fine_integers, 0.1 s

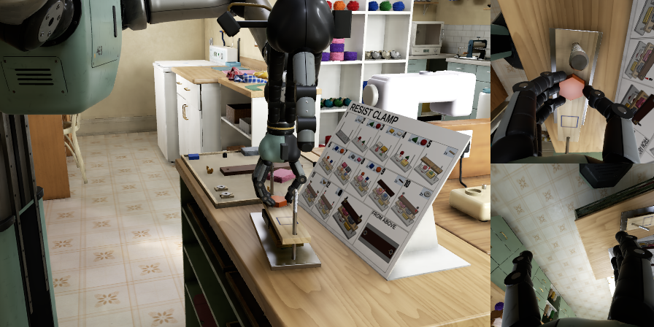R 455 -372 342, 0 0 -100, 0 100 0, 126, tips 0 -75 145, 23 74 147, 0 74 147, -23 74 147. L 475 63 85, -2 0 -100, 99 11 -2, 35, tips 0 26 145, 23 -18 145, 0 -27 147, -23 -17 145. Base. Camera 379 -945 461, 2 96 -28, 100 -2 0
45529,-37166,34243,-8,-31394,3,12610,0,-7534,14508,2303,7366,14673,0,7366,14673,-2303,7366,14673,47461,6339,8490,-20788,-23328,184,3505,0,2568,14472,2303,-1798,14530,0,-2707,14672,-2303,-1709,14506,0,0,0

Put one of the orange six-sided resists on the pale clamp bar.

45522,-37173,34242,-7,-31382,21,12610,0,-7528,14510,2303,7360,14675,0,7360,14675,-2303,7360,14675,47460,6338,8491,-20784,-23330,185,2027,0,2318,14422,2303,-1785,14535,0,-2357,14622,-2303,-1683,14507,-12,-2,0
